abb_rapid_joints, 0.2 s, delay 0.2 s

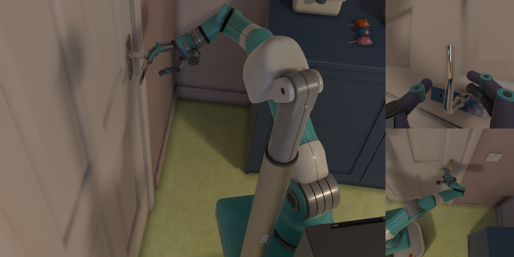R joints -13 44 64 35 91 -124, 508 308 1044, -12 86 -50, 5 51 86, 44, tips 0 -30 122, 10 28 123, -10 28 123. Torso joints 511. Camera -486 390 1984, 62 -12 -77, -16 -99 3
MoveAbsJ [-13.4,44.5,64.4,35.4,91.1,-123.8], vmax, fine, tool0;
g_MoveTo 44.5;
Set_thumb [0.0,-30.4,122.2];
Set_index [9.7,28.5,122.9];
Set_middle [-9.7,28.5,122.9];
Set_torso [511.3];

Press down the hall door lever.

MoveAbsJ [-15.0,45.0,65.3,37.3,88.8,-123.4], vmax, fine, tool0;
g_MoveTo 36.6;
Set_thumb [0.0,-25.9,122.2];
Set_index [9.7,25.0,122.9];
Set_middle [-9.7,25.0,122.9];
